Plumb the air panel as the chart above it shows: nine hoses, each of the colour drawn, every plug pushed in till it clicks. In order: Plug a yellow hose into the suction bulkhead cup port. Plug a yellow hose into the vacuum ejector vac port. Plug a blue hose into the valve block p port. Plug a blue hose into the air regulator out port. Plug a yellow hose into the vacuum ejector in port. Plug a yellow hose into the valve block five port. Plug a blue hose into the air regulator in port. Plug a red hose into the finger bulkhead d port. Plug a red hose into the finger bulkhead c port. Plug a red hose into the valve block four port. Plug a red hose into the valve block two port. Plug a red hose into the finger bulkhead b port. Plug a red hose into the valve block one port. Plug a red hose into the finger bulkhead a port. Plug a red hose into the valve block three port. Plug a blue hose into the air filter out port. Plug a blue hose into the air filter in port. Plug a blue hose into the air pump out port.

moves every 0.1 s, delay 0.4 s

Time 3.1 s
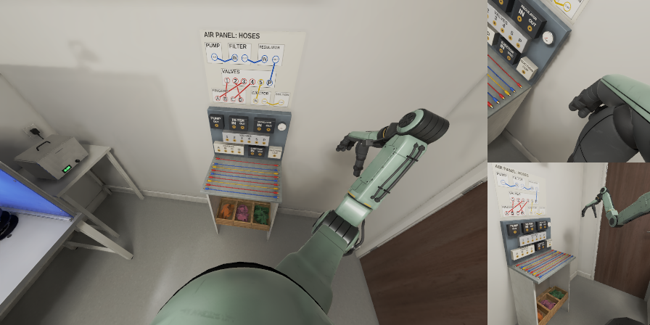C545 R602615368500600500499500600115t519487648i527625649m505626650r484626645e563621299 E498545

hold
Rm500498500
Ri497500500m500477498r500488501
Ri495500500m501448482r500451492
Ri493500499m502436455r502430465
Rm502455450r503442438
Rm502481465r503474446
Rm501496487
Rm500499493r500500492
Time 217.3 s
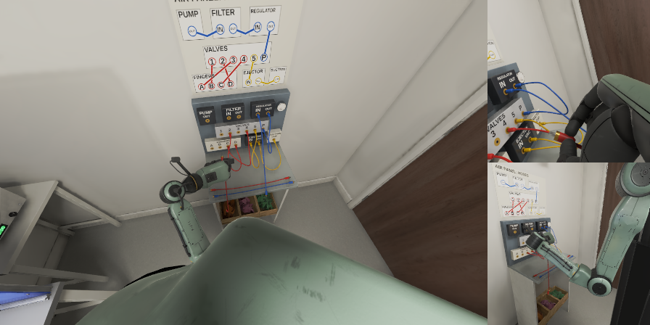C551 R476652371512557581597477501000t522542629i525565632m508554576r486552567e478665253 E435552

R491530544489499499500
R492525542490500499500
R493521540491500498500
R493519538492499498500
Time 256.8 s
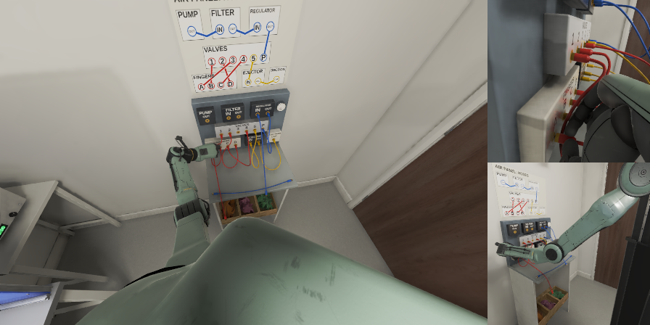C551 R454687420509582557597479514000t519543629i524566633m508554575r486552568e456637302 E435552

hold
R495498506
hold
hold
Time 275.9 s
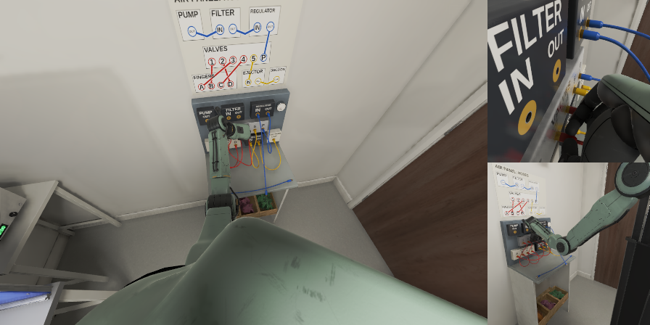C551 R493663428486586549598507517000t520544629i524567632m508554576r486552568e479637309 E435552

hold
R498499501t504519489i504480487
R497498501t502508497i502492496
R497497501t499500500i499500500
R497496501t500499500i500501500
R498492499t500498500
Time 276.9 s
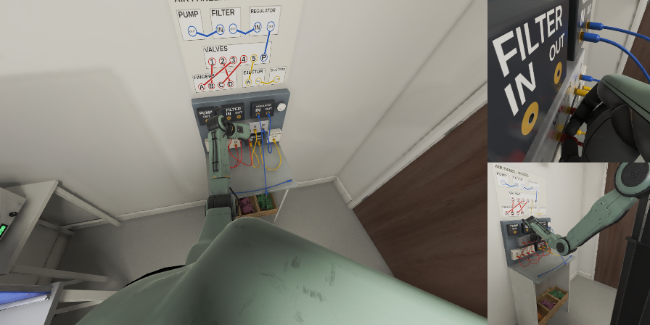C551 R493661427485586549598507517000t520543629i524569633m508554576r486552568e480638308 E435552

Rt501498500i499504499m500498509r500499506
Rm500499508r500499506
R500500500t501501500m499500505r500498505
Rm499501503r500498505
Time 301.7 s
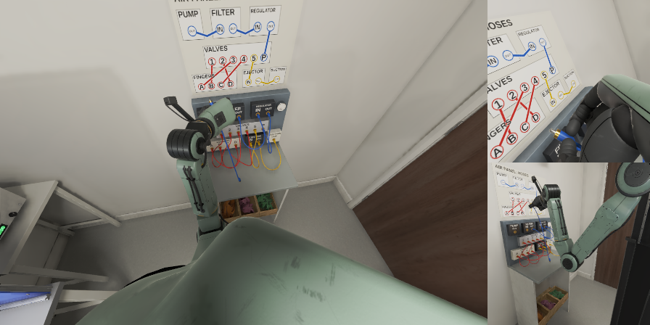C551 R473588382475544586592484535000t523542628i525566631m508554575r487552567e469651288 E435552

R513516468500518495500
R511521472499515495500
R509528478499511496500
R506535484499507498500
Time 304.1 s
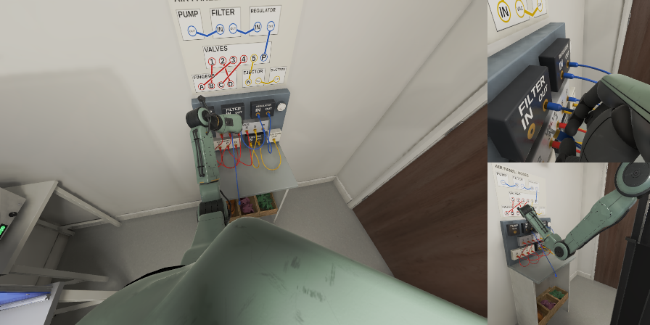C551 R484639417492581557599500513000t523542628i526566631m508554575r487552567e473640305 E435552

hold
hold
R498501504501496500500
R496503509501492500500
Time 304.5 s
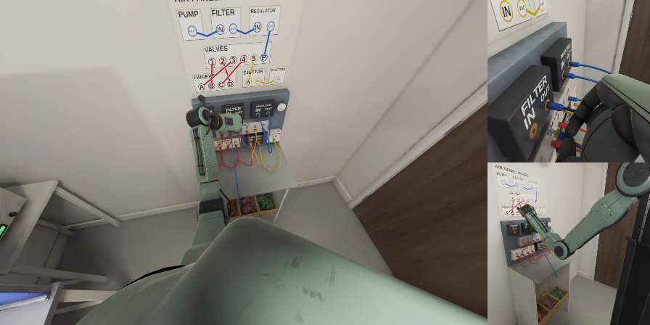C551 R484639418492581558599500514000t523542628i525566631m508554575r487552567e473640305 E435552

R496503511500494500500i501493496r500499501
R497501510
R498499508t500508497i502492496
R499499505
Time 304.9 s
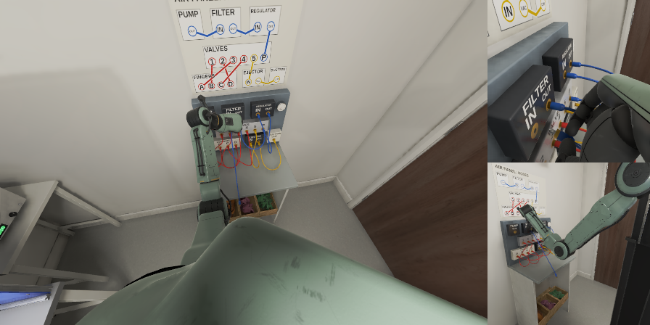C551 R484639419490581558598500518000t523542628i525566631m508554575r487552566e474640305 E435552

R499496503
R499493502t500508496i501491495
R499492501t501510495i501489494
R499492501t502511494i502487492
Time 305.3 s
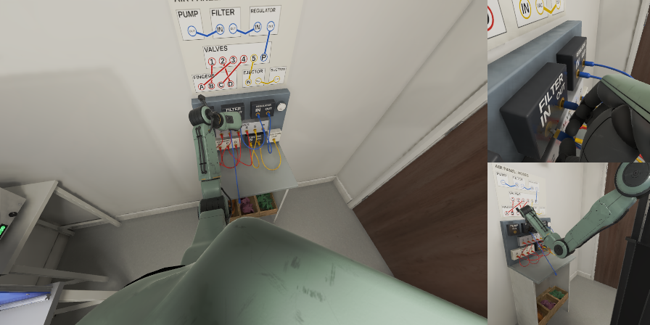C551 R483640423488581557598500521000t523542629i525566631m508554575r487552567e474638306 E435552

R499494501t503513493i503486491
Rt503514492i503484490
Rt503516491i504483489
Rt503516492
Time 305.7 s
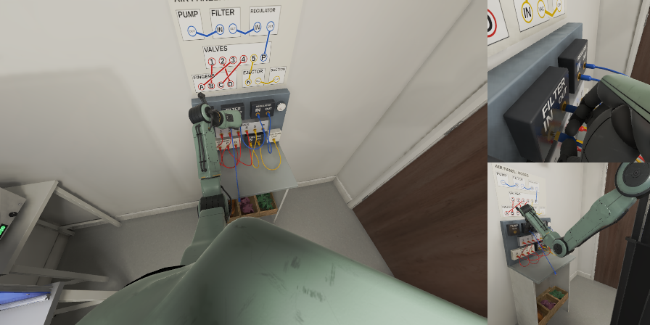C551 R483638423488581557598500521000t521542629i524567632m508554575r487552567e474637308 E435552

hold
Rt503513493i503485490
Rt503515492i504484489
R498500502t504521488i505478485
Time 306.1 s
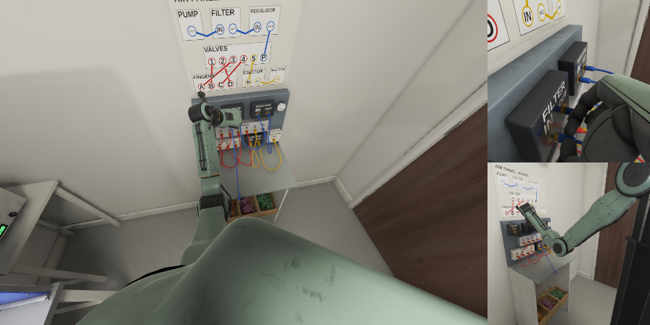C551 R483636424488581557598500521000t521543628i525567632m508554575r487552567e473637308 E435552

R495499504t504523487i505477483
R494498506
R495498508
R495499507
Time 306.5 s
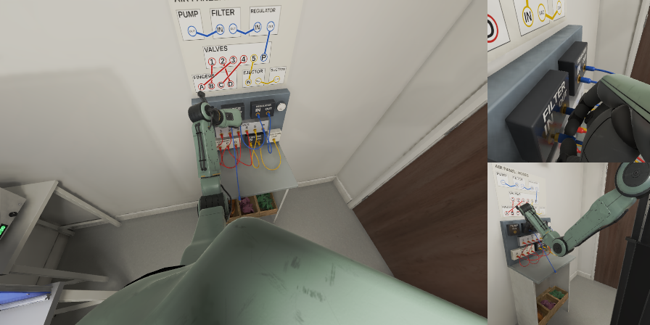C551 R482636424488581557598500521000t521543629i524567632m508554575r487552567e473637308 E435552

R496501506
R496500505
R496499505
hold
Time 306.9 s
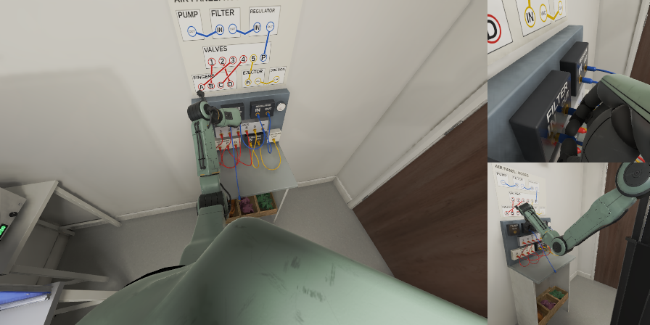C551 R482636425488581557598500521000t521543629i524567632m508554575r487552567e473635310 E435552

R495499506
hold
hold
hold
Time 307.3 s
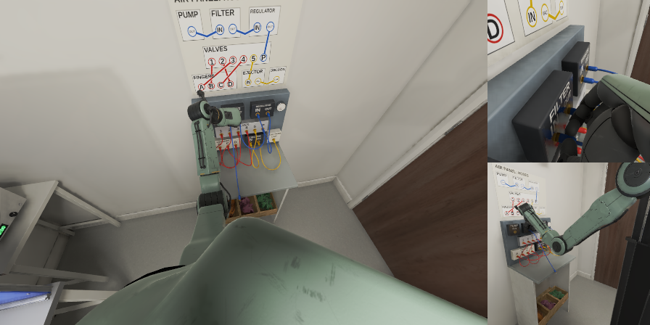C551 R482636426488581557598500521000t521543629i524567632m508554575r487552567e473635310 E435552

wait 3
R498500501t502512494i503487493
R497499501t501500500i500499500
Rt500499500i500501500
R496498501500499500500
R498494498t499498500i499501499
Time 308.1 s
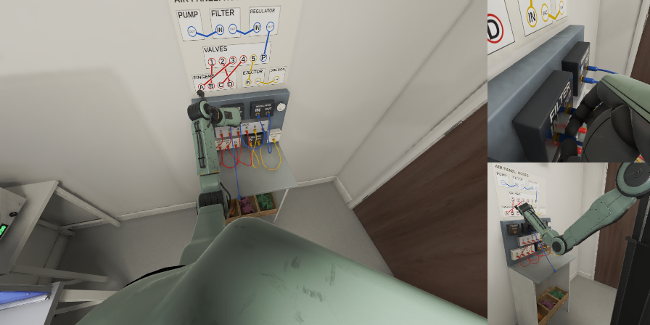C551 R482636426488581558598500521000t522543629i525567632m508554575r487552567e473636309 E435552

R499488495t499498500
R501484490t500495500i499503498m500500501r500500501
R503484487i499506499m500499506r500498506
R502490491m500498509r500497508
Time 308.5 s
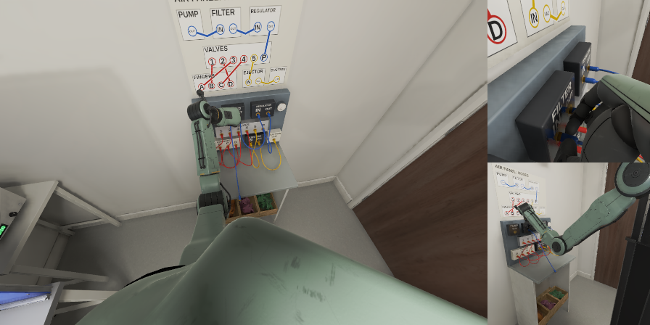C551 R481635425487581557598500521001t522542629i524570633m508554575r487552567e473635309 E435552

Rt501500500i500502499m500498509r500497508
Rm500500507r500499506
Rm500501505r500500504
R500500497500498499500t500498500i500502500m500500503
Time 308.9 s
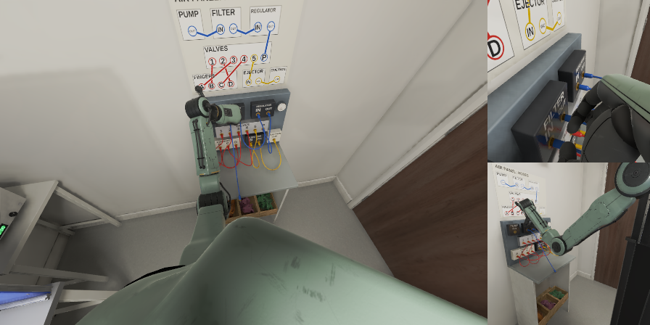C551 R482629421487581558598500522007t521537629i523575631m508553581r487549573e473636309 E435552

R502505484501489494500t500497500m500500502
R503511470501479488500
R504514462501473484500
R504514459502470483500
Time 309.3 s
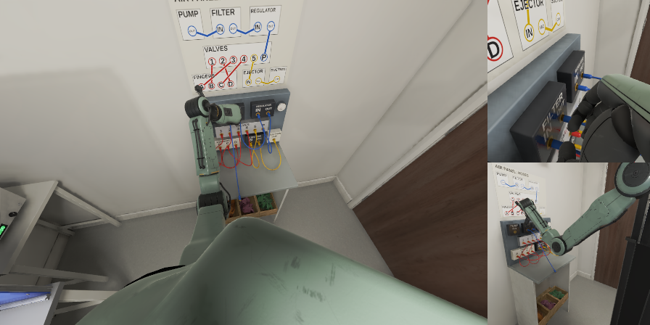C551 R482629421487581557597499523007t522538629i524576630m508552589r487548579e473636308 E435552

R503515458502469484500
R503515459501470484500
R503515461501471484500
R503515461501471484500
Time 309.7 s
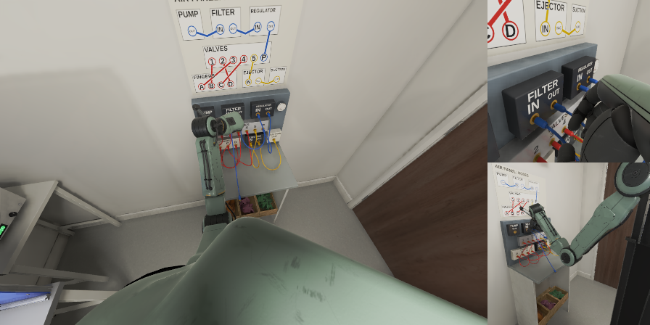C551 R483635406484583553579479557010t522535629i524577631m508552590r487548579e479651290 E435552

R502515461501471484500
R502514462501472485500
R502514464501473486500
R502515465501472486500
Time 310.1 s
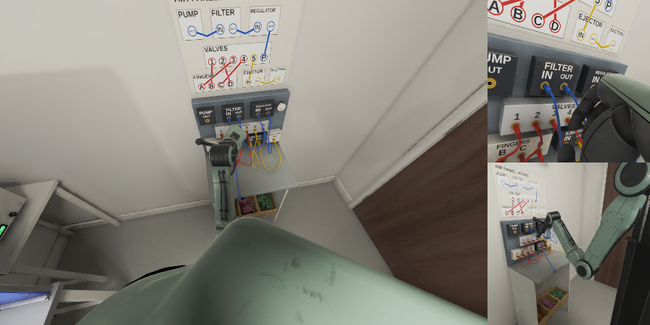C551 R484641388484587547540462584011t522535629i524577631m508552590r487548579e486661270 E435552

R502519468500472485500
R502522471500472485500
R501527476500471484500
R501532481500470484500
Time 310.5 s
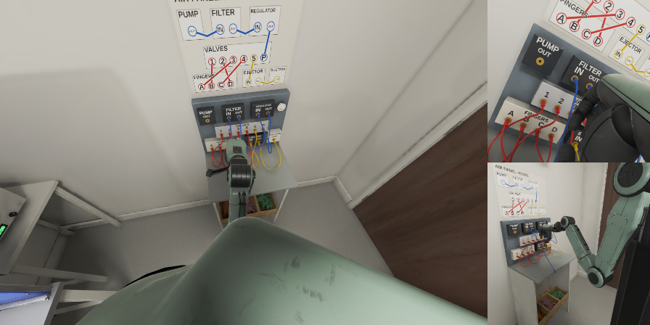C551 R484647371486590542493457590011t522535629i524577631m508552590r487548579e489665255 E435552

R501538487500470484500
R501544493500470483500
R501547497500469483500
R500549498500468483500
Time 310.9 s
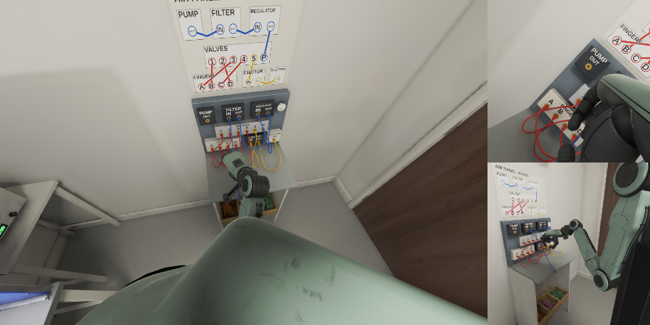C551 R485659360491592538446463576011t522535629i524577631m508552590r487548579e490666250 E435552

R500545498500471484500
R500526499500483490500
R500508499
hold
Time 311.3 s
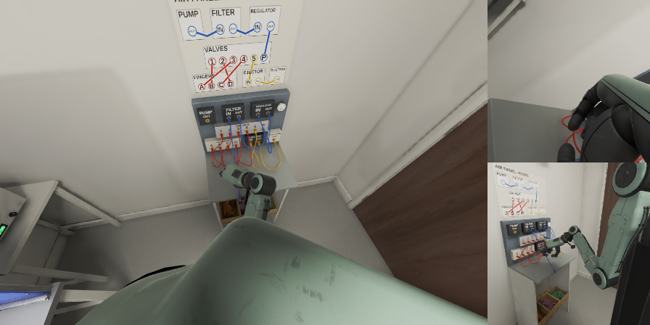C551 R485679358498593537410482540011t522535629i524577631m508552590r487548579e492665254 E435552

hold
R511512498501491504500
R521525497503482508500
R525529496503480510500
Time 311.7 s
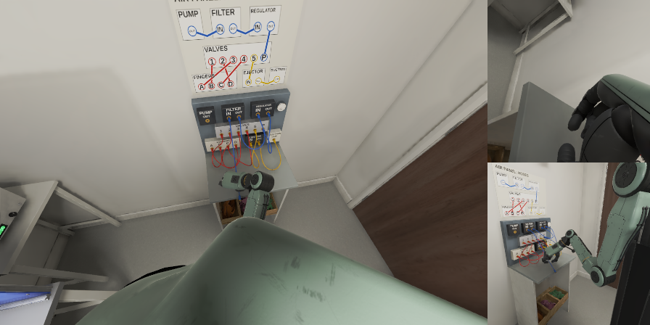C551 R486686358501593537404490526011t522535629i524577631m508552590r487548579e492665256 E435552

R523527496503481509500
R515517497502488506500
R505505499500496502500
R500500500
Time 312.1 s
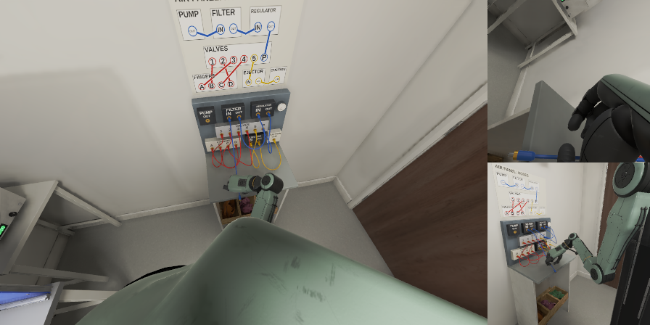C551 R492695356483591539402480505011t522535629i524577631m508552590r487548579e497663260 E435552

hold
hold
hold
R496506501501500500500
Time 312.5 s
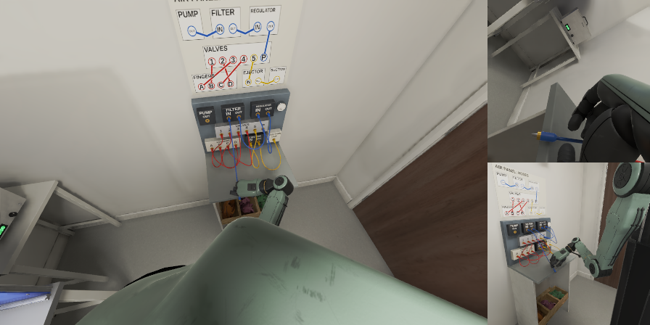C551 R495699355474589538404474494011t522535629i524577631m508552590r487548579e501662264 E435552

R493513501502499500500
R493515500503499500500
R495513499
R498512497
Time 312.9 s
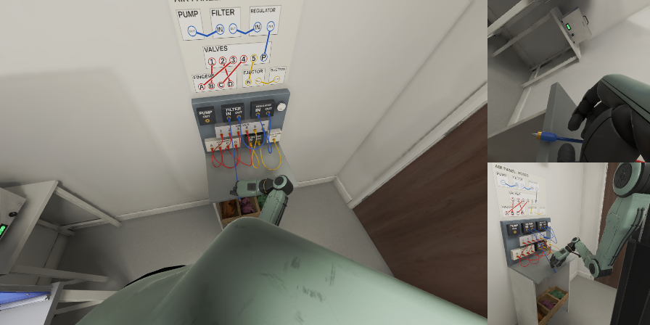C551 R495700356474589538403475494011t522535629i524577631m508552590r487548579e500662264 E435552

R500510495
R500508495
hold
Rt502497503
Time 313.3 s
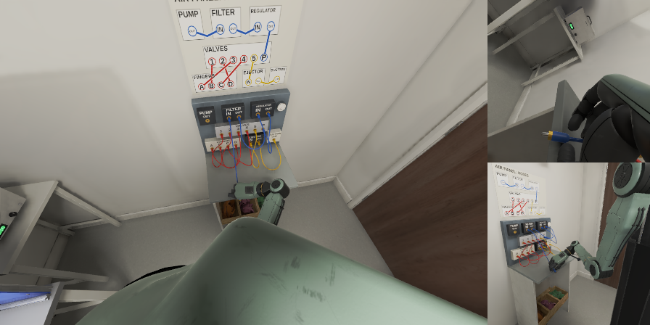C551 R493705356474588541404475492010t521536628i524577631m508552590r487548579e499663263 E435552

Rt503496503
Rt502498503i500498500
Rt501502502i500495500
hold
